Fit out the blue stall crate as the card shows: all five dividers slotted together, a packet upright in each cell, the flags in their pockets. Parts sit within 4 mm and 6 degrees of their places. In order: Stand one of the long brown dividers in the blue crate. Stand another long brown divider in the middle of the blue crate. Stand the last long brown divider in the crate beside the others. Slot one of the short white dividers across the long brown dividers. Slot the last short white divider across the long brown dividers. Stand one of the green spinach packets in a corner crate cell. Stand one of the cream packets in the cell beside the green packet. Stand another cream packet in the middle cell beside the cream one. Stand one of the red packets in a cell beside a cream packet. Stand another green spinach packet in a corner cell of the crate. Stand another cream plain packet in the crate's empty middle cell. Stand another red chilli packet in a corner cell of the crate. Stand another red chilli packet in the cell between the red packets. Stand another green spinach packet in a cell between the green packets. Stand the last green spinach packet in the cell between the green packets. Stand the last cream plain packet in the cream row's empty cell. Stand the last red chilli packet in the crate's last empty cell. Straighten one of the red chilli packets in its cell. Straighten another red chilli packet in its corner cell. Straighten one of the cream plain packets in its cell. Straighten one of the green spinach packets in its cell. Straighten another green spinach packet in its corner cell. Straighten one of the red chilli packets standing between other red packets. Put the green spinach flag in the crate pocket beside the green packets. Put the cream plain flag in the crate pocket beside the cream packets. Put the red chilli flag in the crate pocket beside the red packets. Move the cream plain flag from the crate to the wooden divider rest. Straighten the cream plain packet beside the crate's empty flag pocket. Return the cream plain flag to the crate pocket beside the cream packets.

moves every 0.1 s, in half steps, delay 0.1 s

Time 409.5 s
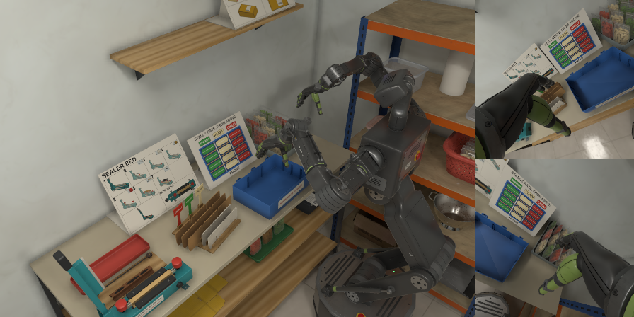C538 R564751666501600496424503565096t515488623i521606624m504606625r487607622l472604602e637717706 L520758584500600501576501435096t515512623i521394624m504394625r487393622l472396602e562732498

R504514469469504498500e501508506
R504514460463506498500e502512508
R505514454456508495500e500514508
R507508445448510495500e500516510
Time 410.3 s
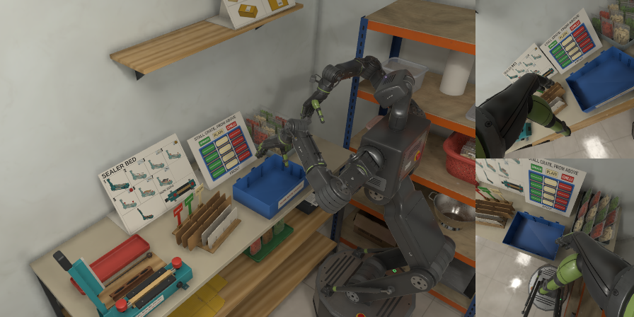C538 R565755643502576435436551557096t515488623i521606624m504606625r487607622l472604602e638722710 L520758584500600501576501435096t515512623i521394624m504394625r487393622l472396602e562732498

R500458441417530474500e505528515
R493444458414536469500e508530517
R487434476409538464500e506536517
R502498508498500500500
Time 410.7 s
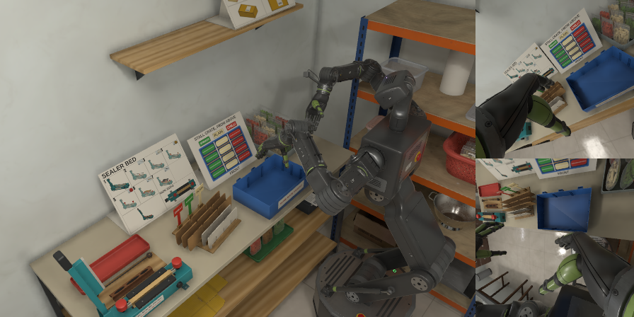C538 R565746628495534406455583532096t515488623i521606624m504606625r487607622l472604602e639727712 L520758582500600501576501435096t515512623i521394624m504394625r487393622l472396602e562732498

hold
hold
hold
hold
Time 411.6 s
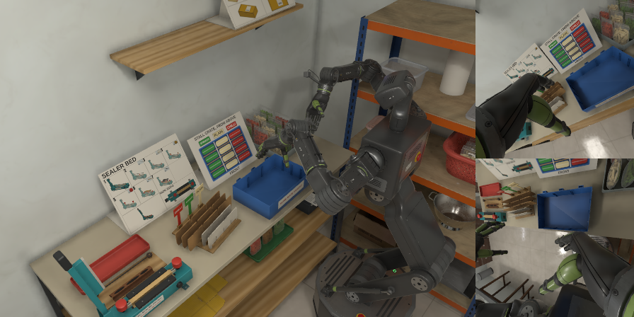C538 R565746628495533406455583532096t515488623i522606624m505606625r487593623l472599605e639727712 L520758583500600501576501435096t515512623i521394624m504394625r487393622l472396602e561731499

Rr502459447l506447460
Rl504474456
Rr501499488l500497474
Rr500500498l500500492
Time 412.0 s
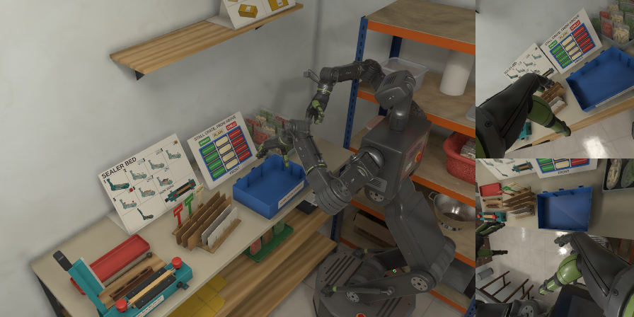C538 R565746628495533406455583532096t515488623i523606624m506606625r490540570l479538567e639727712 L520758583500600501576501435096t515512623i521394624m504394625r487393622l472396602e561731499

Rr500500498l501500498
Rr500500496l501500496 B499503501
Rr500500498l500501497 B499509501
Rr500500499l500500498 B498516502
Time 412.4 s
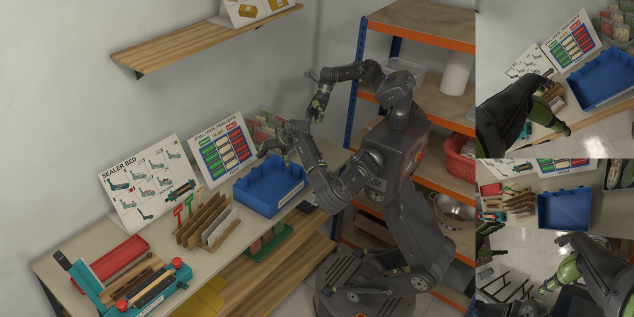C538 R565746628495533406455583532096t515488623i523606624m506606625r490540567l479539561e638727712 L520758583500600501576501435096t515512623i521394624m504394625r487393622l472396602e561731498

Rl500500499 B497522503
B496528504
B495533504
B494538504
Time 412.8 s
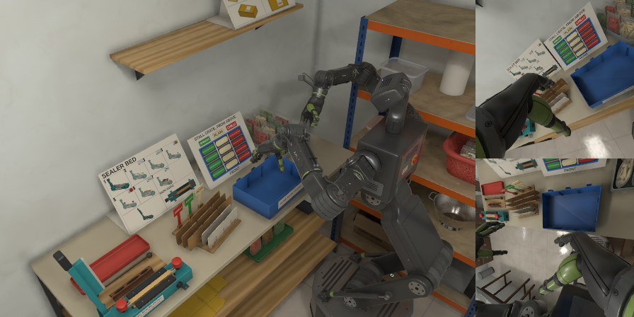C538 R558746619496533406455584531096t515488623i523606624m506606625r490540567l479539560e632727704 L513758574500600501576500436096t515512623i521394624m504394625r487393622l472396602e557732490

B494543505
B494547506
L500500500 B493551507
B493554507
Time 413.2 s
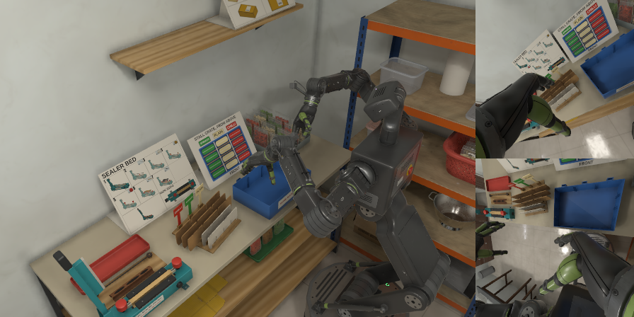C538 R547746601497533406454584530096t515488623i523606624m506606625r490540567l479539560e620727688 L503758555500600501578501437096t515512623i521394624m504394625r487393622l472396602e549732473

B492557507
B492559507
B492560507
B492560508
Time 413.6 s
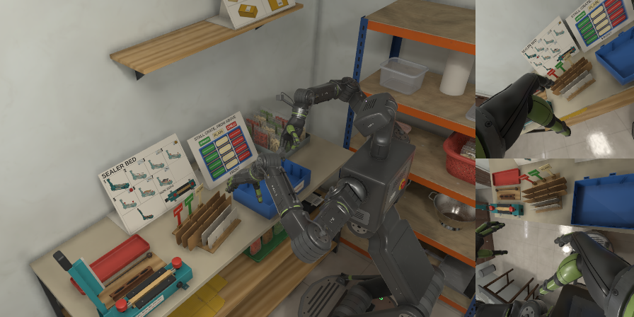C538 R533746577499533406454584529096t515488623i523606624m506606625r490540567l479539560e604727666 L490758530500600501579501439096t515512623i521394624m504394625r487393622l472396602e538732449

B492560508
B492559507
B492557507
B492555507
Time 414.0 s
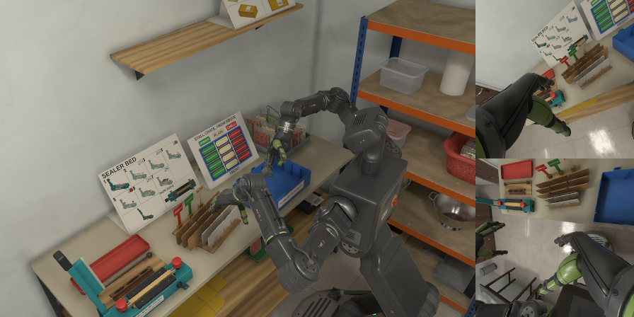C538 R519746552502533406453584528096t515488623i523606624m506606625r490540567l479539560e588727643 L477758504500600501580501440096t515512623i521394624m504394625r487393622l472396602e527732425

B492553507
B493550506
B494546506
B494541505
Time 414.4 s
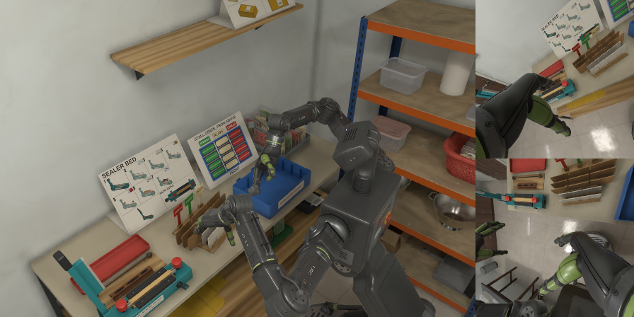C538 R508746530504533406452584527096t515488623i523606624m506606625r490540567l479539560e575727622 L467758481500600501581501442096t515512623i521394624m504394625r487393622l472396602e518732402

B495536505
B496531504
B497526503
B497520502
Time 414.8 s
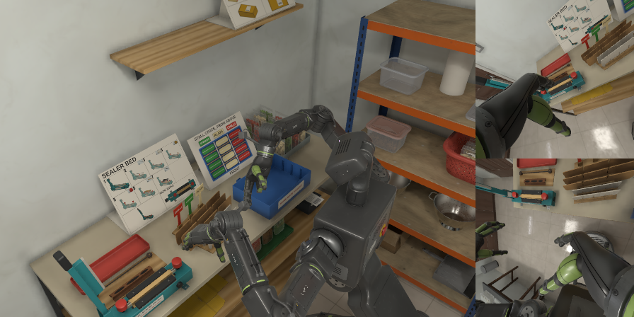C538 R500746515505533406452584527096t515488623i523606624m506606625r490540567l479539560e566727607 L460758465500600501582501443096t515512623i521394624m504394625r487393622l472396602e512732386

B498513502
B499506501
hold
hold
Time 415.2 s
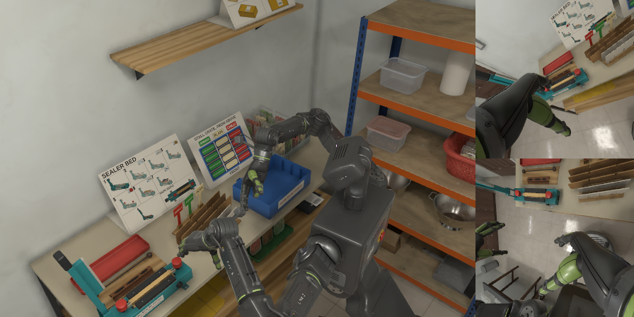C538 R498746510505533406452584527096t515488623i523606624m506606625r490540567l479539560e562727601 L458758460500600501583501444096t515512623i521394624m504394625r487393622l472396602e509731380

hold
hold
hold
hold
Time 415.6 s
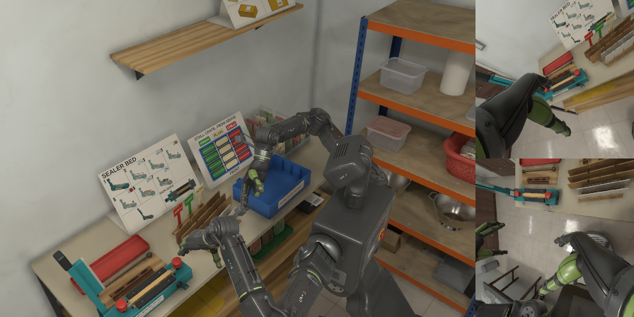C538 R498746511505533406452584526096t515488623i523606624m506606625r490540567l479539560e562727601 L458758461500600501582501443096t515512623i521394624m504394625r487393622l472396602e509732380

hold
hold
R490516520509498504500t500505501i500492501m500494500 L522498495
R475534538520494508500t500512501i500485501m500488500 L537498490
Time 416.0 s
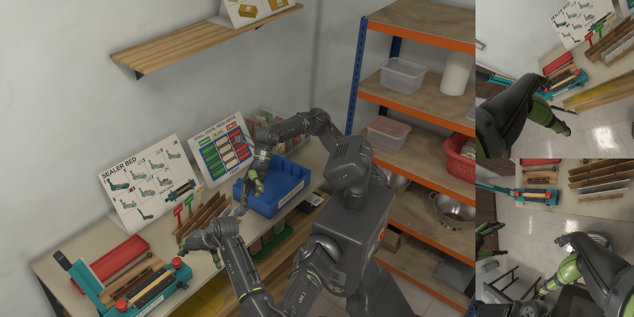C538 R498746511505534406451583527096t515488623i523605624m506606625r490540567l479539560e562727601 L459758461500600501582501443096t515512623i521394624m504394625r487393622l472396602e509732380

R466546550529492510500t500513501i501486501m500488500 L539498490
R461554557533492511500t500513500i501489500m500488500 L531500491
R458556562533492511500t500512500i500489500m500488500 L520500496
R458556562533490511500t500513500i500489500m500488500 L508498498
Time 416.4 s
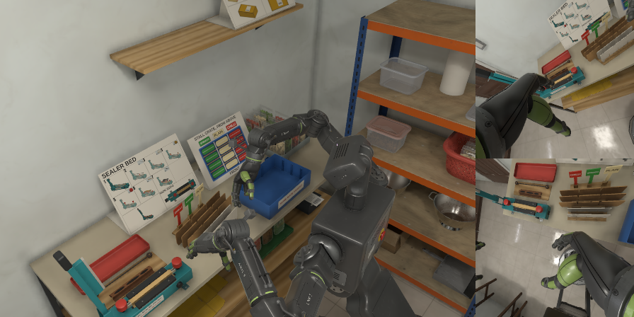C538 R489758523507554416443572541070t515504624i524587626m506591625r490540567l479539560e560728600 L466758458500600501582501443096t515512623i521394624m504394625r487393622l472396602e516732378

R460556562535490511500t500513500i500489500m500488500
R459556560535492511500t500511500i500488500m501488500e488500490
R459556560533492513500t500510500i500487500m501488500e488500490
R461556559533492513500t500509500i500487500m500488500
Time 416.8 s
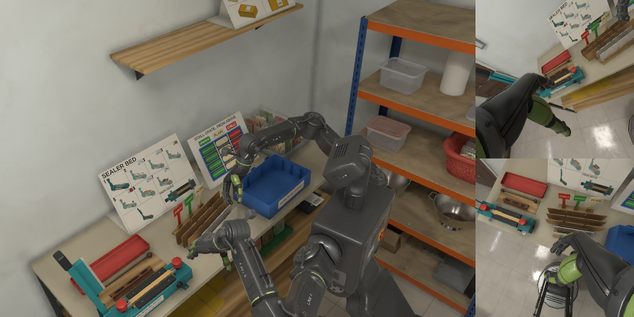C538 R479772537508574433435555552040t515519624i524572626m506575625r490540567l479539560e557730599 L466758458500600501583501443096t515512623i521394624m504394625r487393622l472396602e517732377

R461556559533492513500t500510500i500494500m500488500
R459556560533492511500t500510500i500495500m500494500
R459558560535492511500t500504500m500495500
R461558557535492513500t500504500m500498500
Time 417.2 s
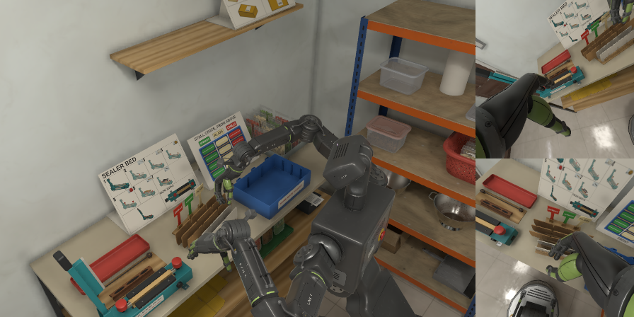C538 R470786551505589454427535559017t515530625i524562626m507563626r490540567l479539560e554732597 L466758458500600501582501443096t515512623i521394624m504394625r487393622l472396602e517732377

R461558557533490513500t500504499i499496499m500496499r500500499
R461558557533490513500t500502500i500499500m500499500
R459558560533492513500
R461558557533492513500m500501500
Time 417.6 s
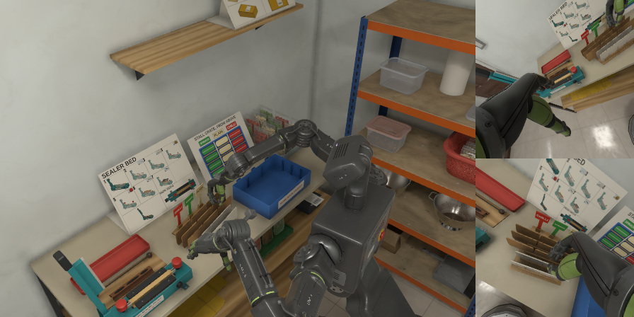C538 R460799565499598479420512559011t515533624i524560626m506560625r490540566l479539559e550736595 L466758458500600501582501443096t515512623i521394624m504394625r487393622l472396602e517732377

R464554552531492512500i500501500
R467550548527492511500
R473542538522494510500
R483536528518496508500
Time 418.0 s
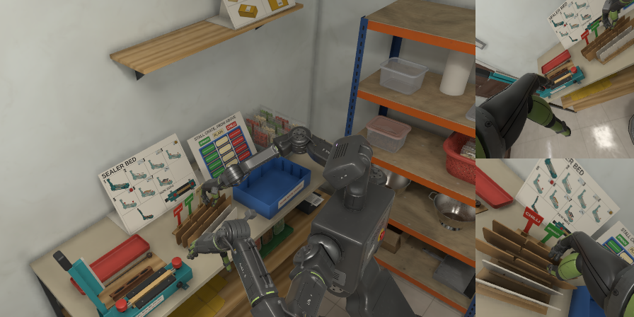C538 R452812577493600501416494554013t515533625i524561626m506560625r490540566l479539559e546742592 L466758458500600501582501443096t515512623i521394624m504394625r487393622l472396602e517732377

R493520514
R499504506
hold
hold
hold
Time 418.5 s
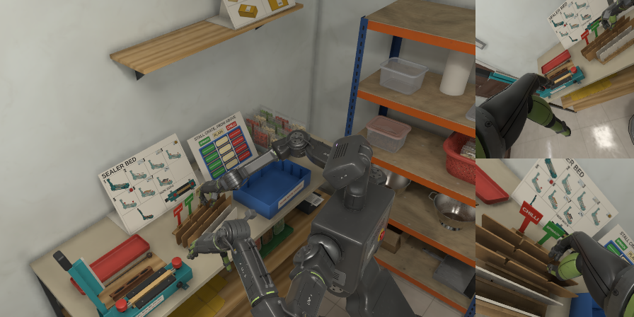C538 R450816580490599506416488553013t515533625i524561626m507561625r490540566l479539559e544746591 L466758458500600501582501443096t515512623i521394624m504394625r487393622l472396602e517732377

R502498500
hold
R504496499 L505494503
hold
L504496501
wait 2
R488506509
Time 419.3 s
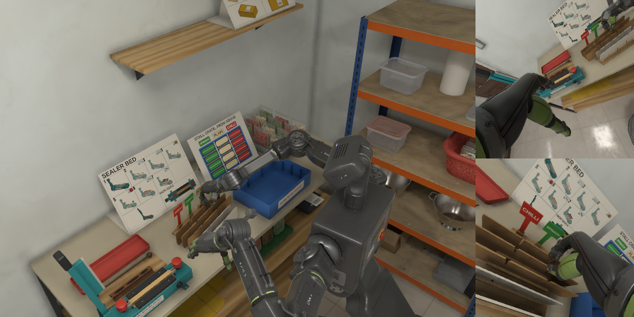C538 R450815580490599506416488553013t515533625i524561626m507561625r490540566l479539559e544745591 L466758459500600501582501443096t515512623i521394624m504394625r487393622l472396602e517732378

R475514516
R472524514
R476526511
R485530507
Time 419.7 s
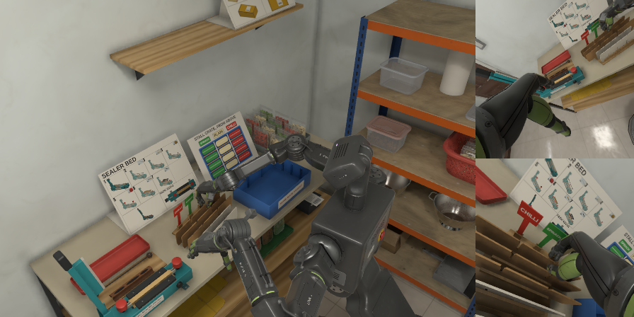C538 R445819583490599506416488553013t515533625i524561626m506561625r490540566l479539559e542749588 L466758458500600501582501443096t515512623i521394624m504394625r487393622l472396602e517732378

R497528505
R502516502
hold
hold
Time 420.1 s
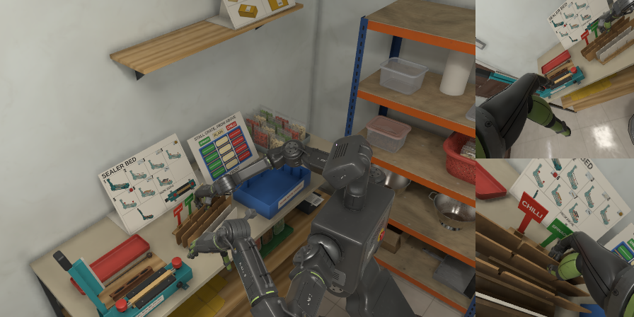C538 R443825584490599506416488553013t515533625i524561626m506561625r490540566l479539559e540754586 L466758459500600501582501443096t515512623i521394624m504394625r487393622l472396602e517732378

hold
Rt500506500i500494500m500495500
hold
Rt500506500i500493500m500495500
